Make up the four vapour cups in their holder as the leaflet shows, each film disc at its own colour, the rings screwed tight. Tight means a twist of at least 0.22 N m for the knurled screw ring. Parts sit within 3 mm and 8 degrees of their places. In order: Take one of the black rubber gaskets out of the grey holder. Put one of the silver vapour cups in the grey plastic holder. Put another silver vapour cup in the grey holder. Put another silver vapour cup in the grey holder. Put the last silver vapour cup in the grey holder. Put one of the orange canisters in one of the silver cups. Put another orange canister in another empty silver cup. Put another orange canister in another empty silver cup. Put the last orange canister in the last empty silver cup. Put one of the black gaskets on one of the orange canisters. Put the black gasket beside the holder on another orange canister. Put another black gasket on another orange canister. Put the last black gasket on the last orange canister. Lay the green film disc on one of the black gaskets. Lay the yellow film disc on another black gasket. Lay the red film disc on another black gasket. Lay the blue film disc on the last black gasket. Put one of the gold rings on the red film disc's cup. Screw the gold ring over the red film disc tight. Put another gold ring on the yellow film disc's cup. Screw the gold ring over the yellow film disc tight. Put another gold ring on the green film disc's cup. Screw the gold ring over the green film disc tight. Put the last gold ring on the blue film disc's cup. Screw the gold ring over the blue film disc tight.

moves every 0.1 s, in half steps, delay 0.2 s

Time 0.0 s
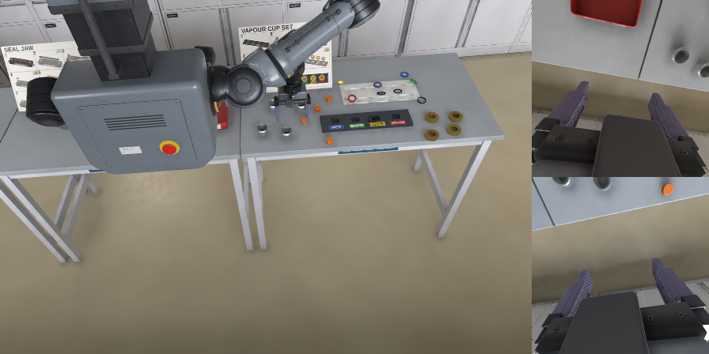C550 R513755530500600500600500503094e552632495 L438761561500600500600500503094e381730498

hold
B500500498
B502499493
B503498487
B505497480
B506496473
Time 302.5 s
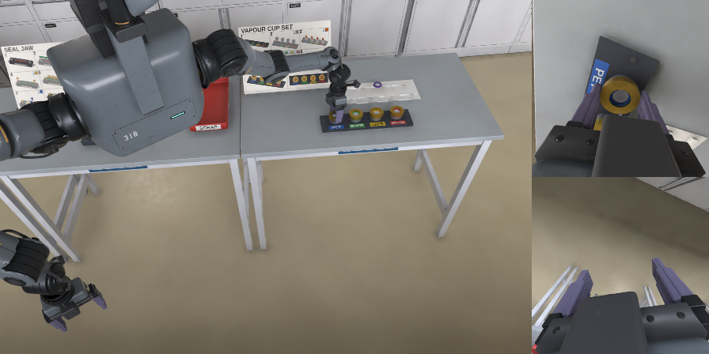C550 R370755353500600500415500447094e319632364 L562807586500600500478500598057e498715553

hold
hold
hold
L500484500
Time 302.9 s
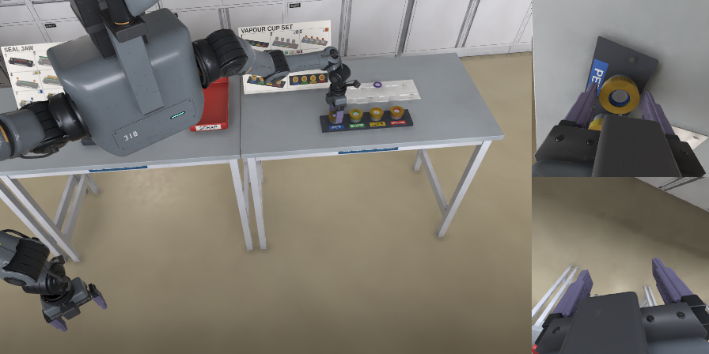C550 R370755353500600500415500447094e319632364 L562807586500600500480500598068e498715554

L500468500e486504503
L500452500
L500446498500500500500
L500454500
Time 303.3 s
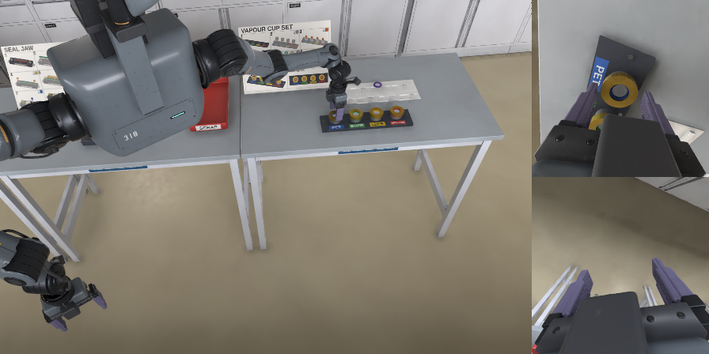C550 R370755353500600500415500447094e319632364 L562803586500600500480500598068e497715554

L500470502
L498486500
L500494500
hold
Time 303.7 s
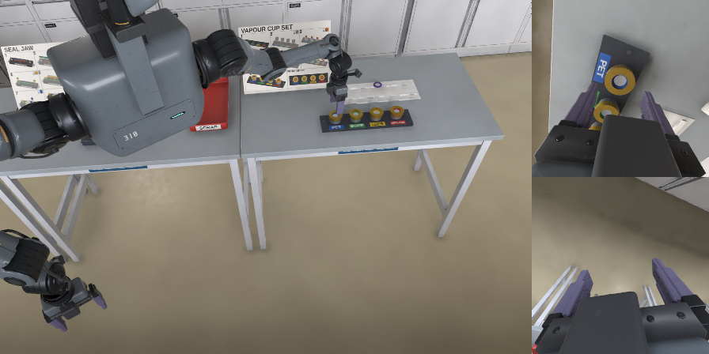C550 R370755353500600500415500447094e319632364 L562794586500600500480500598068e496714556

hold
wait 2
L500502498
hold
hold
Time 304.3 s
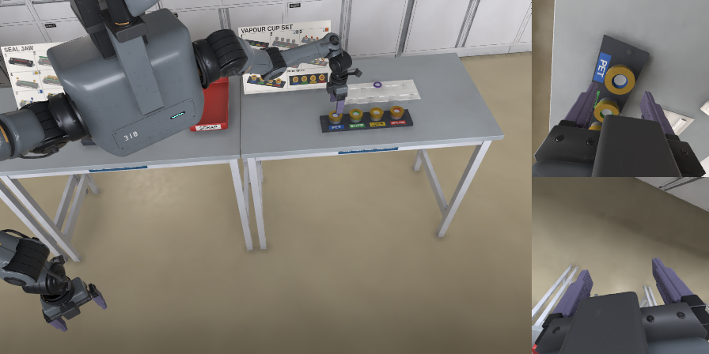C550 R370755353500600500415500447094e319632364 L562794586500600500480500598068e496714556

hold
hold
hold
hold
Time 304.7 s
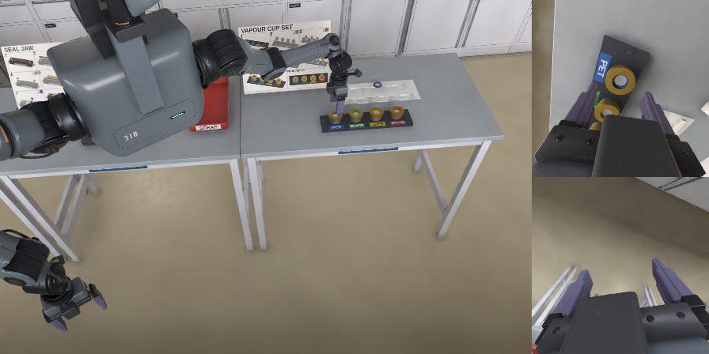C550 R370755353500600500415500447094e319632364 L562794586500600500480500598068e496714556

hold
hold
hold
hold
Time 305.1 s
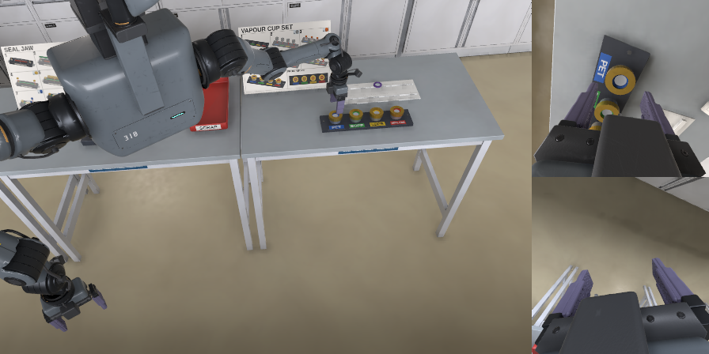C550 R370755353500600500415500447094e319632364 L562794586500600500480500598068e496714556

done
